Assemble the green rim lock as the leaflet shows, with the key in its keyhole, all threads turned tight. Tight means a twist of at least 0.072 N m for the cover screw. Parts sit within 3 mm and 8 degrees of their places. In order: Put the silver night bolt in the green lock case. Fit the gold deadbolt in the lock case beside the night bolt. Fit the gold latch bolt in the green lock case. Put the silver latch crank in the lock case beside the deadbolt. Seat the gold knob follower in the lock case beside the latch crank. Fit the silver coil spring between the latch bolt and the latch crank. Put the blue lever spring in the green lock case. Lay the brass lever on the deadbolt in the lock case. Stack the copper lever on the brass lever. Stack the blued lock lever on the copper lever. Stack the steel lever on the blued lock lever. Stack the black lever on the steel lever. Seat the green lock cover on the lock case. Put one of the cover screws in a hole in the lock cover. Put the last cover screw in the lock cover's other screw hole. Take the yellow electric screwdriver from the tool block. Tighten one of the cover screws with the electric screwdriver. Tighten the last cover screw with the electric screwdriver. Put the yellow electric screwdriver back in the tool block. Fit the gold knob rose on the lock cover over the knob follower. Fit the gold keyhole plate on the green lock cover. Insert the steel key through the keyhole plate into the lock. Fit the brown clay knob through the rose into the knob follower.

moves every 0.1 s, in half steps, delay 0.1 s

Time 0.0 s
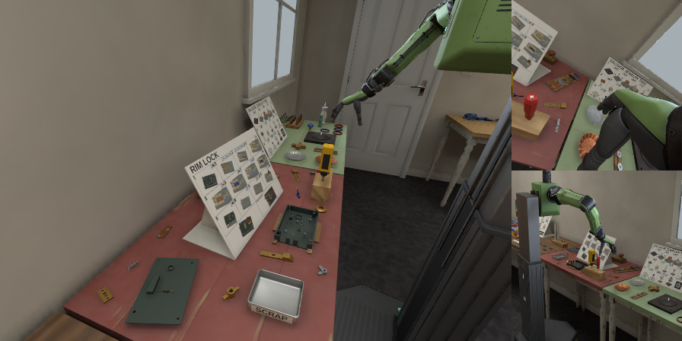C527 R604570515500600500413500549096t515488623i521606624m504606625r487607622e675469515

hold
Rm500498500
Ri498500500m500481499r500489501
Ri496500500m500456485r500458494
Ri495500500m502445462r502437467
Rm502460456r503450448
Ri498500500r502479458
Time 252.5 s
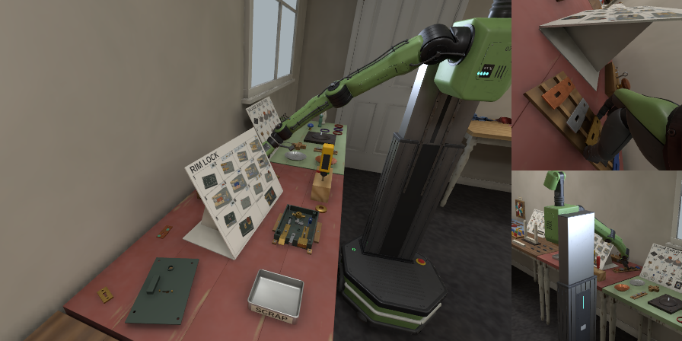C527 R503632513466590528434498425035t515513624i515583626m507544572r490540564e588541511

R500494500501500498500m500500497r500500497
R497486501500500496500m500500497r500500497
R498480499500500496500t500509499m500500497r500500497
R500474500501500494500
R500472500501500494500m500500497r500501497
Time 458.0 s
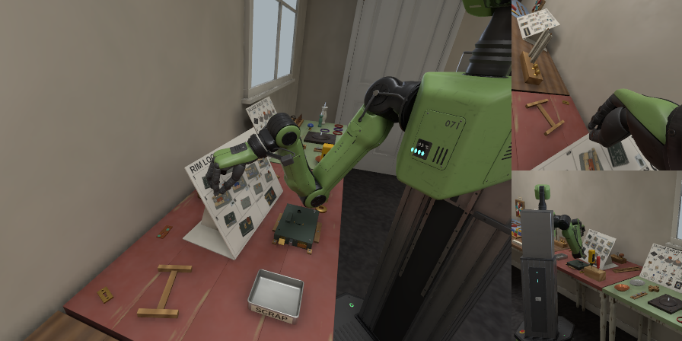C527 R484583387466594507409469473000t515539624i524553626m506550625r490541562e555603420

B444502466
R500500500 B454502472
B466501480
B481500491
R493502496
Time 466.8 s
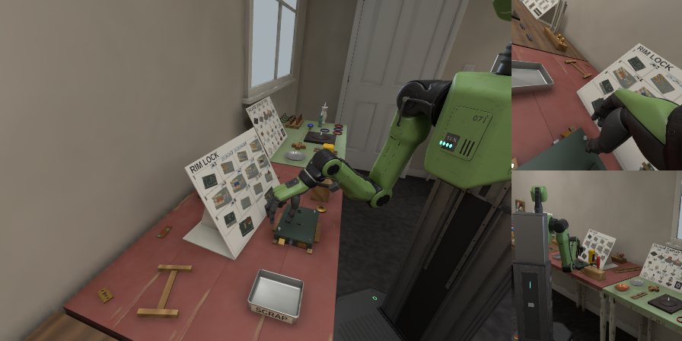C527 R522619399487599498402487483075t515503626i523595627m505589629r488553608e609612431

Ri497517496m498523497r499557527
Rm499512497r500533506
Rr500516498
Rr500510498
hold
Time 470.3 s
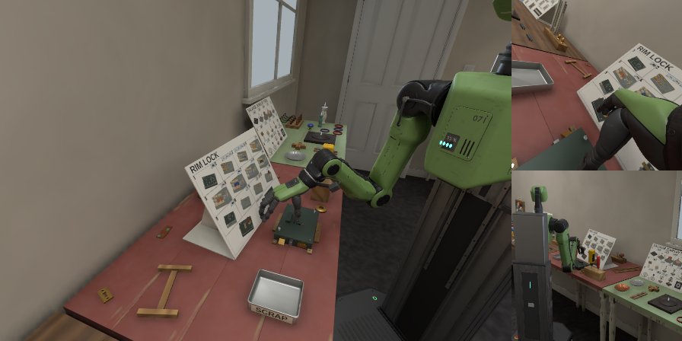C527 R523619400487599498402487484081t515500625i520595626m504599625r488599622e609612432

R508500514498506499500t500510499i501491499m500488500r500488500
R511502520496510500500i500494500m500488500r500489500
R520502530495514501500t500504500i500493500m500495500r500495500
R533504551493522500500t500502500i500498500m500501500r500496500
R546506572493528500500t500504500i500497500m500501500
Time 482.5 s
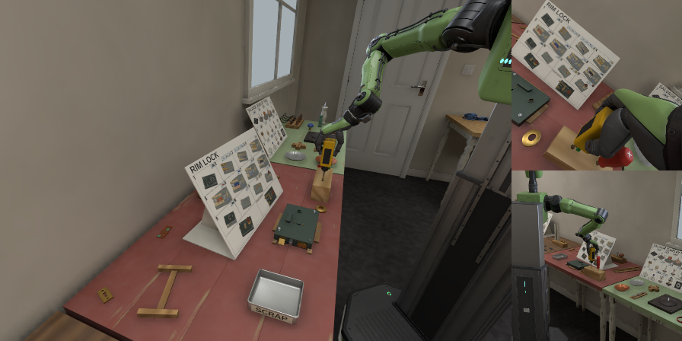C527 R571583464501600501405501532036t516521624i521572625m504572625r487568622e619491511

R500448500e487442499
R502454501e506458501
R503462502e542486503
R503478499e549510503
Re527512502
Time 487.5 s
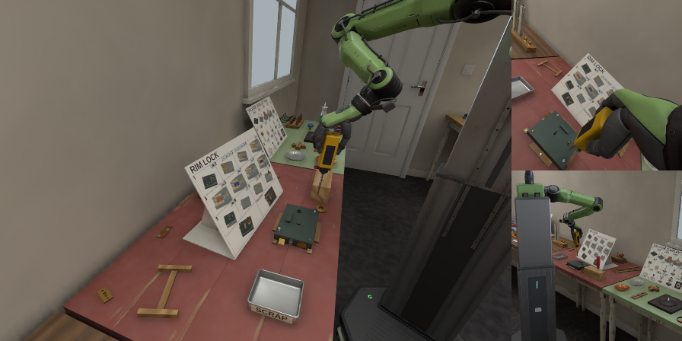C527 R556566416496600505401496515036t515521624i521572625m504572626r488569622e576487477

R493512517496522502500
R492518523496528502500
R497526526496534502500
R503534523496536500500
R507546516498538496500
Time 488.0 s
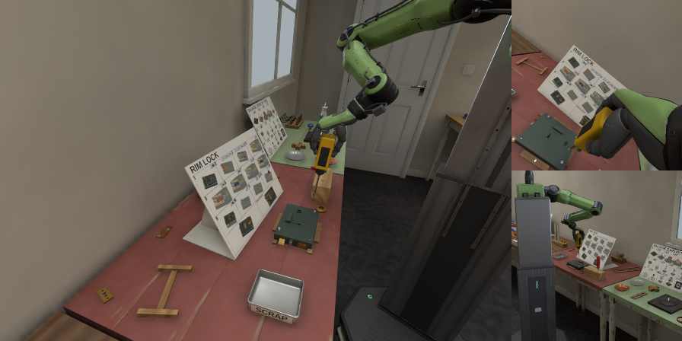C527 R554571421495600502407495537036t515521624i521572625m504572626r488569622e588499480

R508552509498536492500
R505550503498530492500
R499542502499520495500
R496530502498512496500
R496516502498508499500
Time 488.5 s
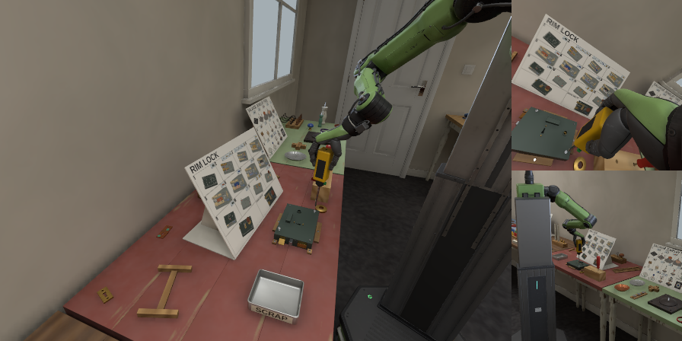C527 R555584423501600501420500560036t515521624i521572625m504572626r488569622e602517475

R500504500
hold
R503498499
hold
hold
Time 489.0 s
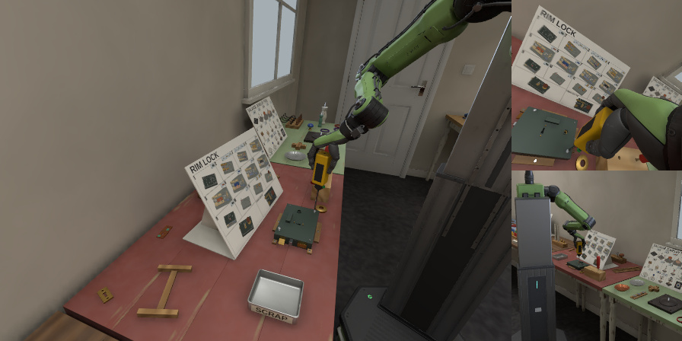C527 R555585423501600500421501562036t515521624i521572625m504572626r488569622e602518474

Rt503533489r500495499
hold
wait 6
R503498499501500498500
R504498498
hold
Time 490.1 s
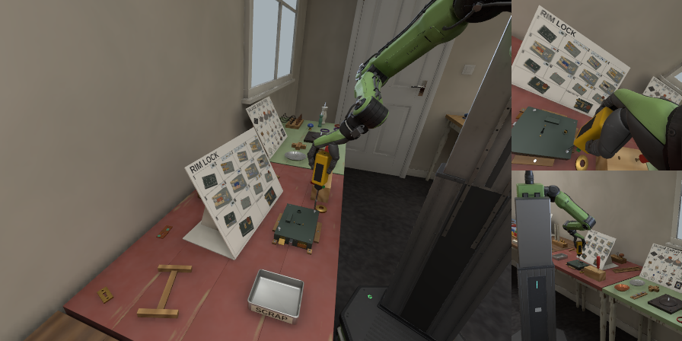C527 R555585423501600501421501562036t515521624i521572625m504572625r487569622e603518474

hold
hold
R501500498
R502504501
R502504501t501533488r501495499
R502504501498500499500
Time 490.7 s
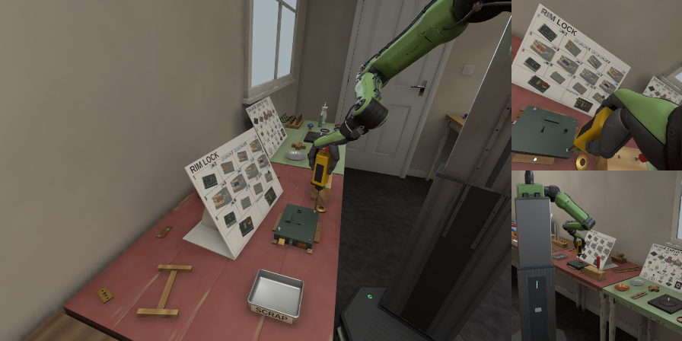C527 R555586423502600500421501562036t515521624i521572625m504572626r487569622e603518474

R501504498
R500504500
R500504500
R500506500
R500510500
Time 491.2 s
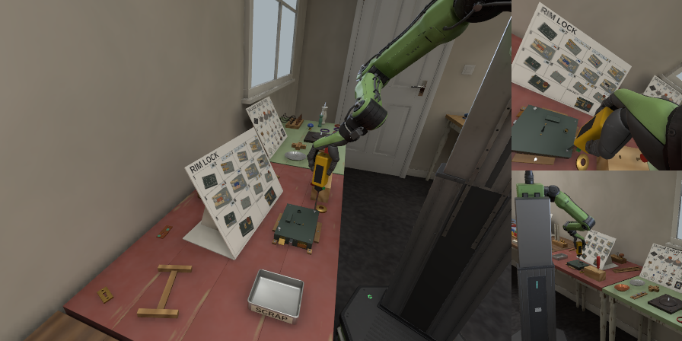C527 R555587423502600500421502562036t515521624i521571625m504572625r488569622e603519474

R499512502499500497500
R499514502
hold
R496516502t504534489i499482495
R495518504
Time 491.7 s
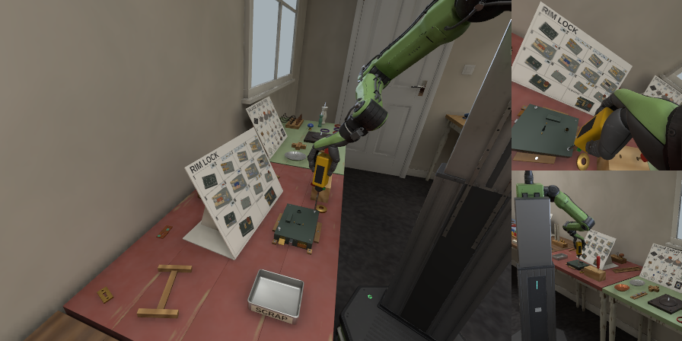C527 R555587423502600500421502561036t515520624i521571625m504571625r488568622e603519473

R497518505
hold
R498518508
R496520507
hold
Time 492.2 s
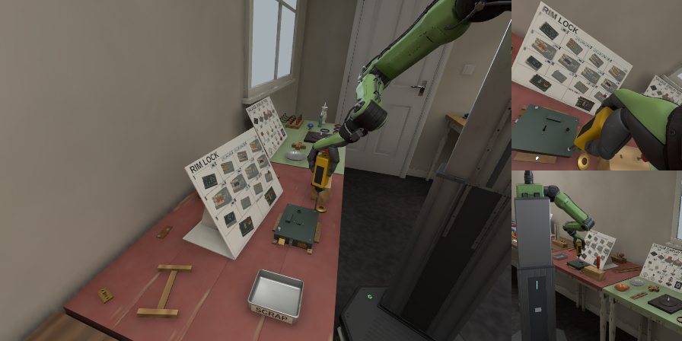C527 R555588423502600500421502561036t516520624i521571625m504571624r488567621e603519473

hold
hold
hold
hold
hold
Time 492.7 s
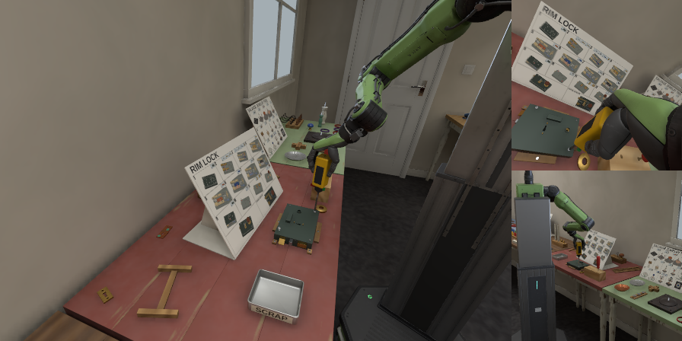C527 R555588423502600500421502561036t516520624i521571625m504571624r488567621e604520473

hold
hold
hold
hold
hold
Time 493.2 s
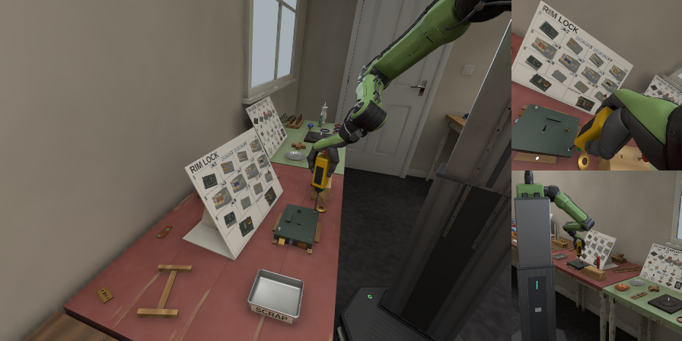C527 R555588423502600499421502561036t516520624i521571625m504571625r488567622e604520473

hold
hold
hold
Rt519535490i498487496m498486496
hold
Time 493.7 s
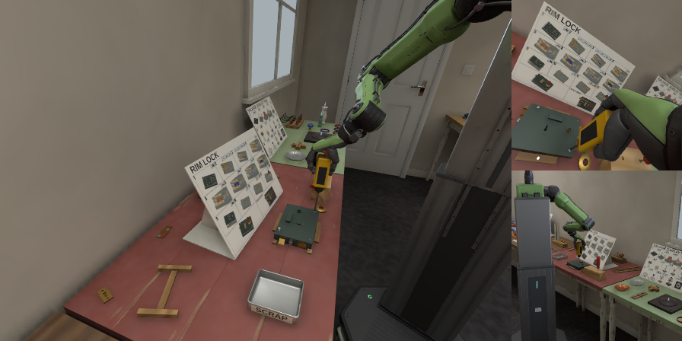C527 R555588422503600499420503560035t501520622i522567624m506574625r488568622e603519473

Rt521535490i498487497
hold
R500510507501504498500t522535490r500495499
R500508507499496497500
R501504505499488497500t523536489
R501500505499484497500
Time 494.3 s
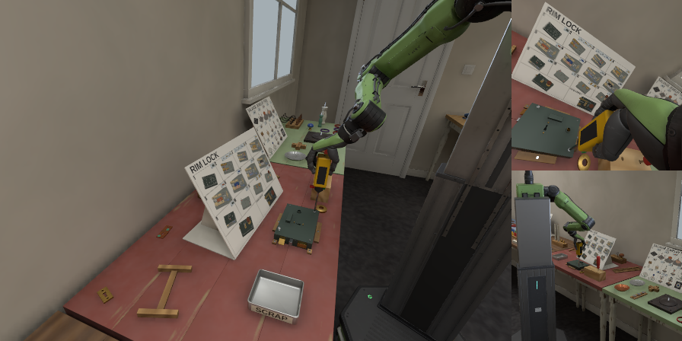C527 R555588423503600499417503556035t503520623i522567625m506574625r487567622e603517475

R500498504501484498500
R499498502501482498500t520536488i498485495
R498498499501482498500r500499499
R498498499499482497500
R498498499499480497500
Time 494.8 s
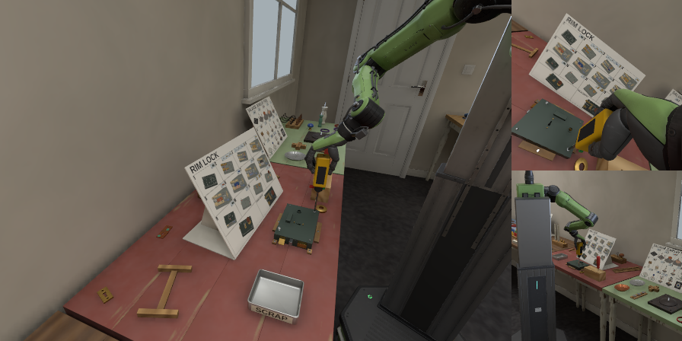C527 R555588423504600499408504539036t511520624i521569625m505573625r487565621e599510479

R498498499501480498500
R497500498501482498500t511535488i499481494r501499500
R498502496501486498500
R499502497501490498500t507535489r500501501
R500500500500492500500t505534489r500503501
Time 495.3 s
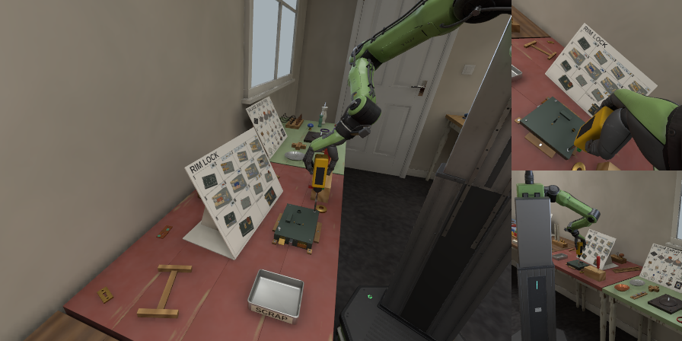C527 R554588423505600500403505524036t517521624i521571625m504572625r487563621e595504480

R500498500
R500496500500496500500t502533489i499478494r500504501
R501492498500494500500
R501490498500492500500t500533489i499478493
R501490498500494500500
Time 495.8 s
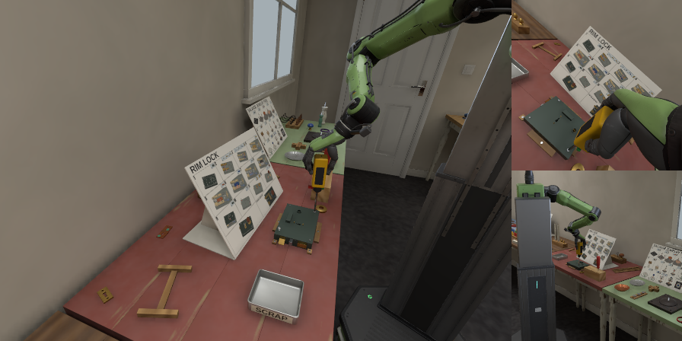C527 R554587423506600500402506519036t516521624i521572625m504573626r487565621e592500481

R501492498502494501500t500532489r501502501
R501492498
R501494498500496500500
Rt501532489m500486495
hold
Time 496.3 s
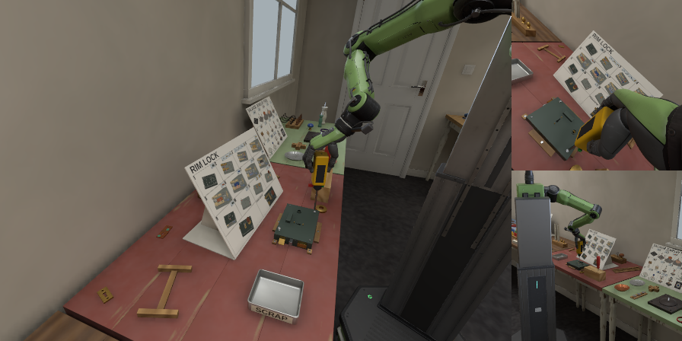C527 R554586423506600501401506514036t513521624i521571625m504573626r487566622e589497481

hold
R503494499e504500500
R503480499e502482501
R503464499t502532490i499479494m500485495r501499500e500466500
R500456500e497454501
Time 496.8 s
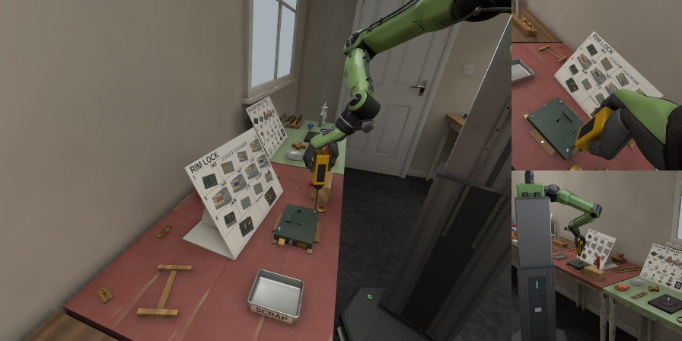C527 R554583423506600501401506514036t511521624i522571625m504574626r487567622e589494481

R500458500e500458500
R500470500e500470500
hold
hold
R503498499
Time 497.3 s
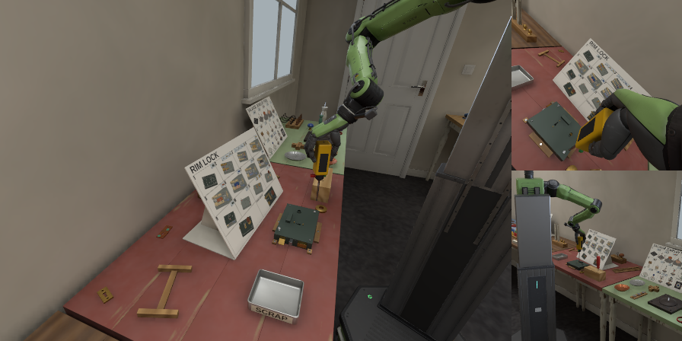C527 R554576423506600501401506514036t509521624i522570625m504573626r487567622e590488481

hold
hold
R502494501
R502490501500496500500
R501486498
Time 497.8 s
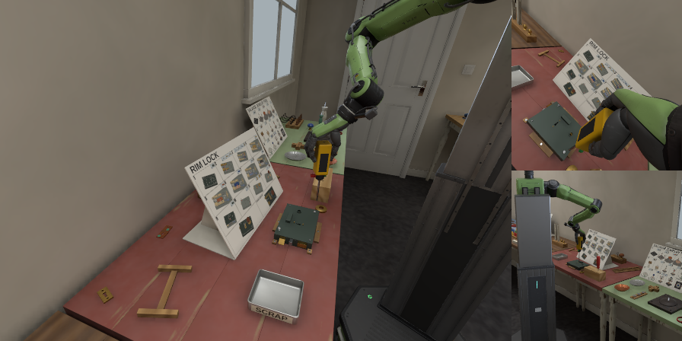C527 R554576423506600501401506514036t509521624i522570625m504573626r487567622e587486481

R500486500500496500500
R492484502502498501500
R480486507502500504500
R461490517503504506500
R445494524502506508500
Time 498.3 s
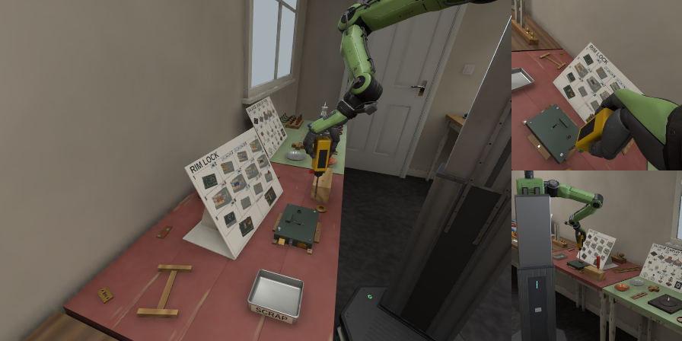C527 R551573424504600501401504512036t509521624i522570625m504573626r487567622e577477478

R448494519502506508500
R461494512501504505500
R483494506
R495496501502500501500
hold
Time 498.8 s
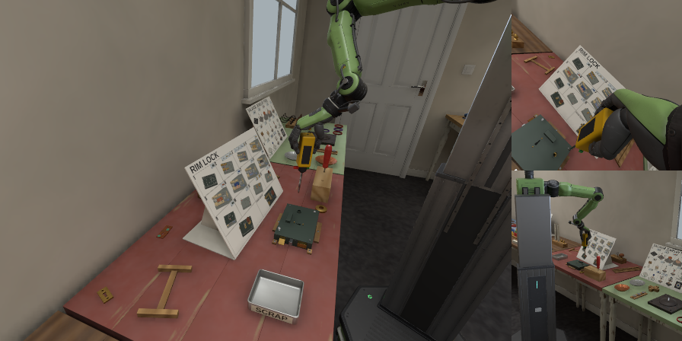C527 R541572427499600502401499515036t509520624i522570625m504573626r487567622e566468471

hold
Rt503533490i498481494r501500500 B501500501
B510500509
B525500521
Rt505533490i499482494r501498499 B539501534
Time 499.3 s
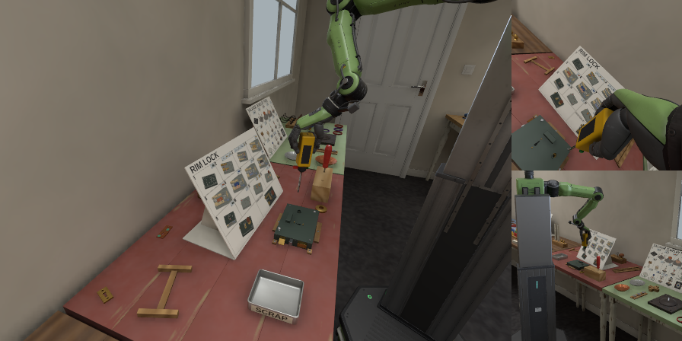C527 R539571425498600502401498514036t507520624i521569625m504573626r487567622e562469466

R494500487 B544502539
B540501535
B527501521
hold
hold
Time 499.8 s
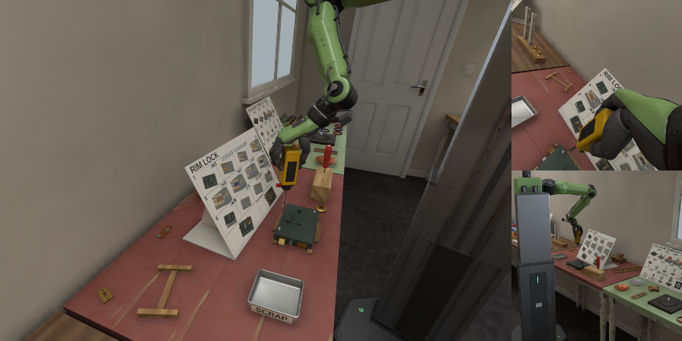C527 R523572394499600503400499503036t507520623i521569625m504573626r487567622e544468442

hold
R502498501
hold
Rt507534490
hold
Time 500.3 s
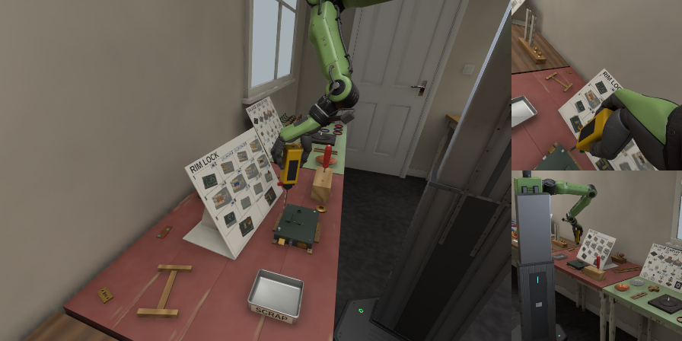C527 R524572396499600503400499503036t507520624i521569625m504573626r487567622e544468443

hold
hold
R501506498e492502491
R498520496e492514491
R499530497e492526493
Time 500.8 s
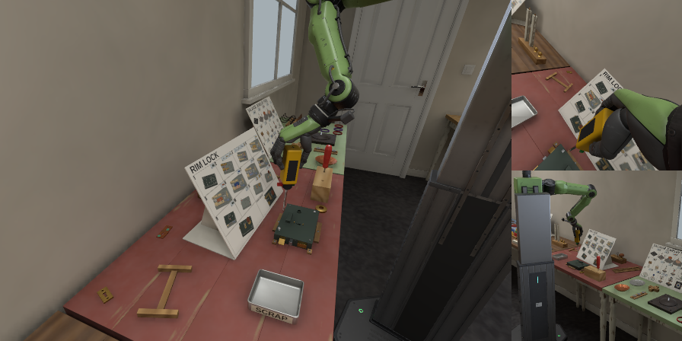C527 R525572397498600502400498503036t508520624i521570625m504573626r487567622e544469442

R503526499e498524496
hold
hold
hold
hold
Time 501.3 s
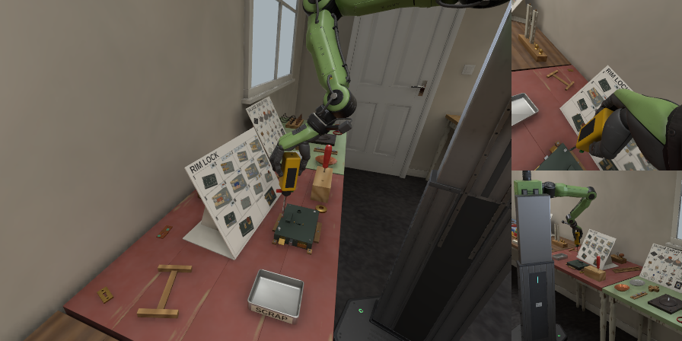C527 R525577397499600502400499503036t508520624i521570625m504573626r487567622e543472442

hold
R491508504498500499500
R483516509494502499500
R484522507494500499500
R491524504497498498500
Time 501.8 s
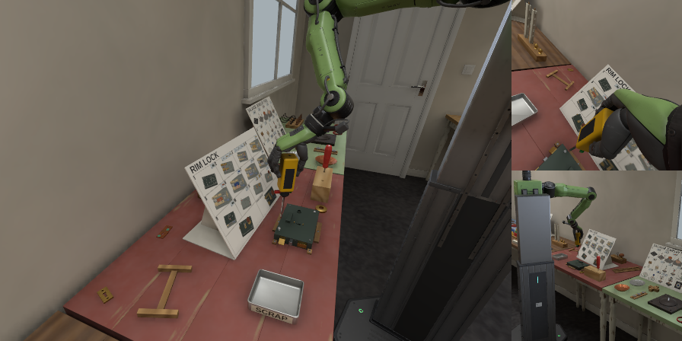C527 R522579398500600500400500504036t508520624i521570625m504573626r487567622e547476446

R497524501498496499500
R501522498
R500516496
R499510497
R499504497
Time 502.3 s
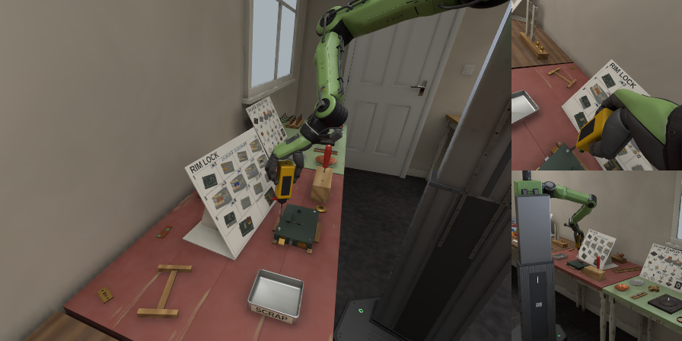C527 R522585398500600499400500502036t508520624i521570625m504573626r487567622e559488453

R501500498498500499500
hold
R501498498
Ri499481494m500485494r501499501
hold
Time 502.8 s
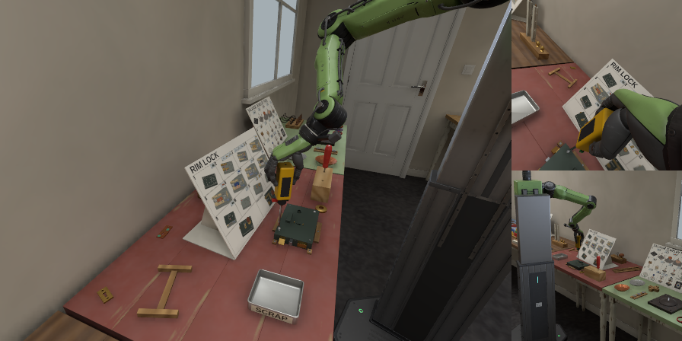C527 R522585398501600498400501502036t508520624i521570625m504573626r487567622e559488453

hold
Rr501502501
Rr501503501
hold
R503498499
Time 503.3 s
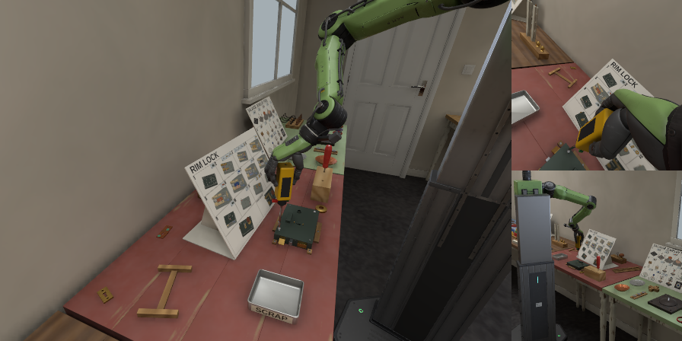C527 R522585398501600498400501502036t508520624i521570625m504573625r487567623e559488453

R503500499
hold
R502502501
hold
R501502498
R501504498
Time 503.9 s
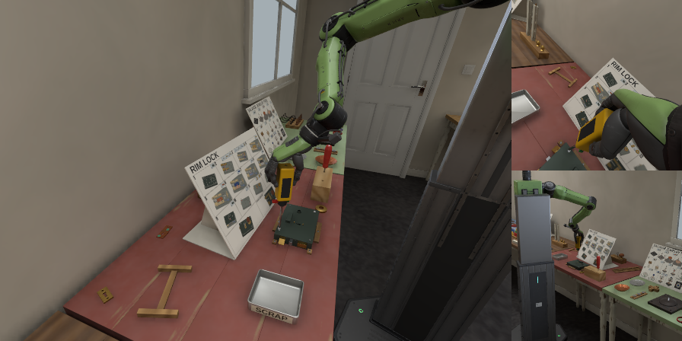C527 R522586398501600498400501502036t508520624i521570625m504573625r487567623e561490453

R502506501
R502506501
R500508500
R500510500
R499512502r501501500
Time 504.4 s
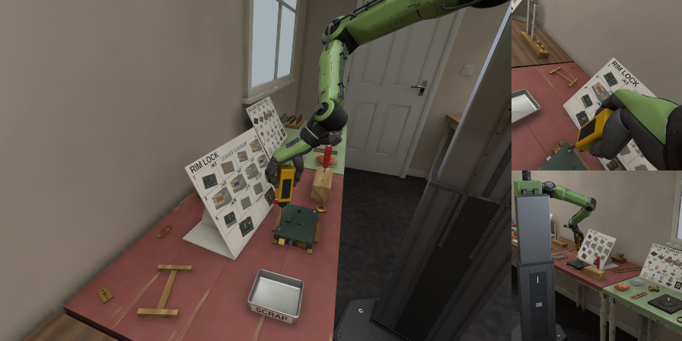C527 R522587398500600498400500502036t507520624i521569625m504573625r487568623e562492454

R499512502
R499514502
R502506501r501499500
hold
R502508504
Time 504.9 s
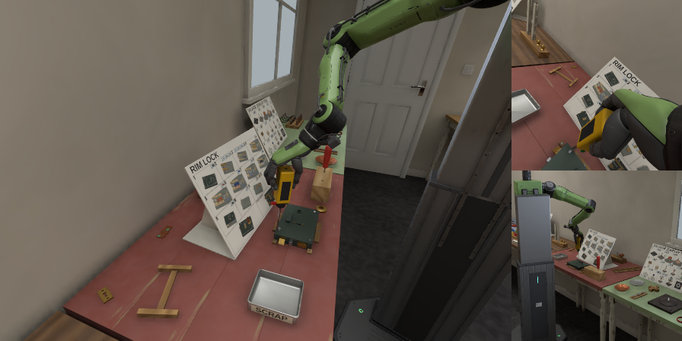C527 R522588398500600499400500502036t508520624i521569625m504573625r487568622e564494454

hold
hold
R495508501
hold
hold
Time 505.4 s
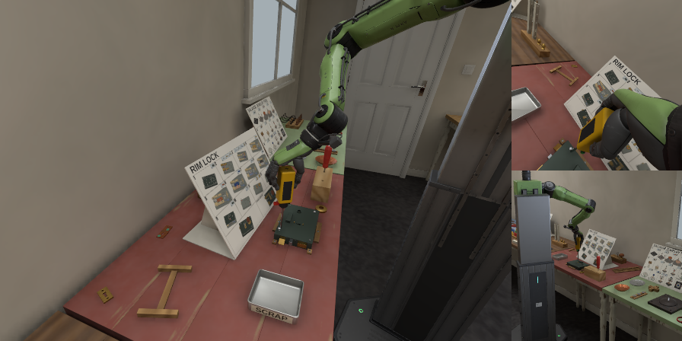C527 R523589398501600498400501502036t507520624i521569625m504573625r487568623e565494454

hold
Rt508534490
hold
hold
hold
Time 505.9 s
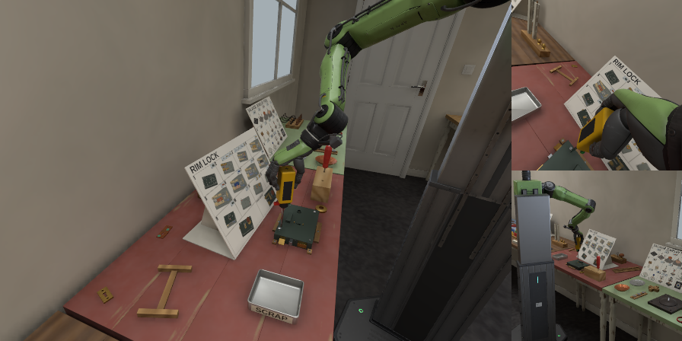C527 R523589398501600498400501502036t508520624i521569625m504573625r487568623e565494454

hold
hold
hold
hold
hold
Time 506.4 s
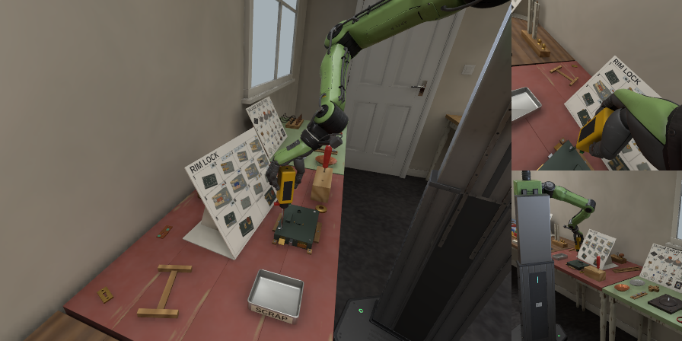C527 R523589398501600498400501502036t508520624i521569625m504573625r487568623e565494454

hold
hold
hold
hold
Rt508534490m500486496r500501500
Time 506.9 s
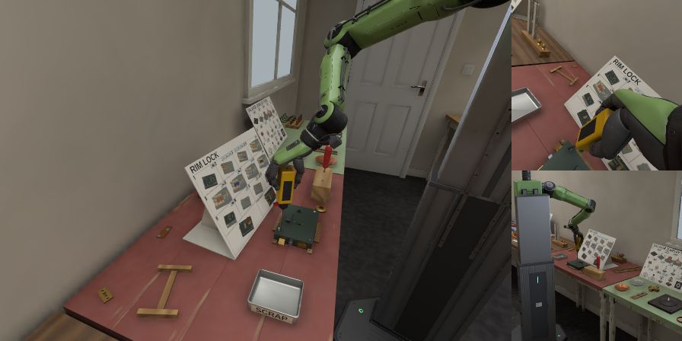C527 R523589398501600498400501502036t508520624i521569625m504573625r487568623e564494454

hold
hold
Rt507534489r501500500
hold
hold
